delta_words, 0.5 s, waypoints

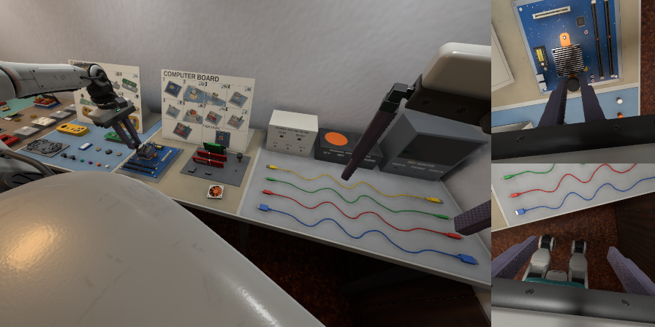R 220 197 129, 0 100 0, 79 0 -61, 128. L -454 429 518, 0 100 0, -32 0 -95, 23. Head 38 46. Camera 494, 0 73 69, 100 0 0

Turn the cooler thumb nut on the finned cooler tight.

R right 0 tipaway 0 L up 1 cw 44 open 15 E499500
